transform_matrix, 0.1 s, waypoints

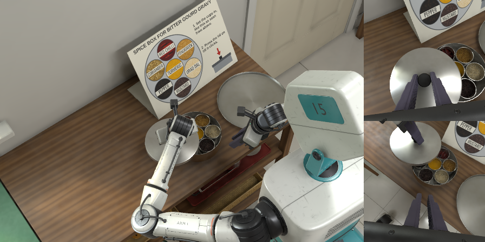R 408 18 139, 37 25 -90, 56 -83 0, 16. L 555 181 114, 42 -8 -90, -21 -98 0, 31. Base. Camera -332 661 1785, 46 -27 -84, -54 -84 -2
right matrix: 0.746 0.556 0.366 0.408 0.498 -0.831 0.246 0.018 0.441 -0.001 -0.898 0.139; gripper: 0.016
left matrix: 0.884 -0.205 0.420 0.555 -0.187 -0.979 -0.084 0.181 0.428 -0.004 -0.904 0.114; gripper: 0.031
base: 0.000 0.000 0.000

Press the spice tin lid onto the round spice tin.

right matrix: 0.746 0.556 0.366 0.407 0.498 -0.831 0.246 0.018 0.441 -0.001 -0.897 0.139
left matrix: 0.888 -0.178 0.423 0.555 -0.162 -0.984 -0.075 0.159 0.430 -0.002 -0.903 0.114; gripper: 0.014
